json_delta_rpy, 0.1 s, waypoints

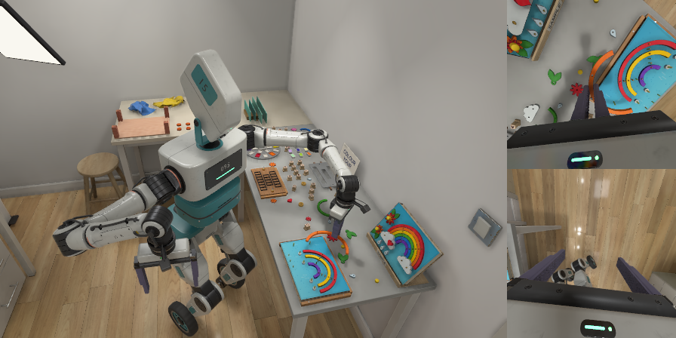R 330 -419 233, 0 0 -100, -64 -77 0, 128. L 556 208 90, -1 0 -100, 4 -100 0, 11. Base. Camera 859 -707 1064, -51 63 -59, 77 64 2

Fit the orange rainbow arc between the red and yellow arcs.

{"right": {"position": {"x": 0.1, "y": -0.7, "z": -0.2}, "rotation": {"roll": 0.1, "pitch": 0.1, "yaw": 0.3}}, "left": {"position": {"x": 35.8, "y": -74.3, "z": 0.0}, "rotation": {"roll": -0.3, "pitch": -0.5, "yaw": -33.7}, "grip": 0.00}}
